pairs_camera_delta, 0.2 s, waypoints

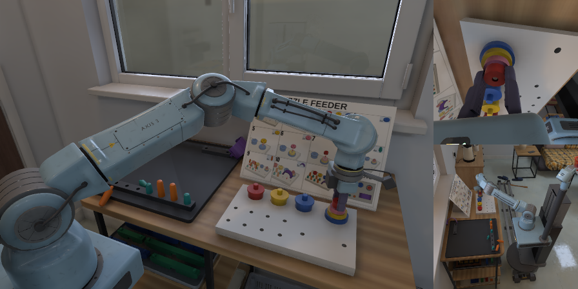R 313 153 702, 3 90 44, -10 44 -89, 28. Base. Camera 532, -3 -90 -44

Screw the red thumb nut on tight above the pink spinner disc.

position x=-3 y=+1 z=+1 rotation rx=+0.6 ry=+16.6 rz=+8.1 grip=-28 | base forward=+0 left=+0 turn_left=+0.0
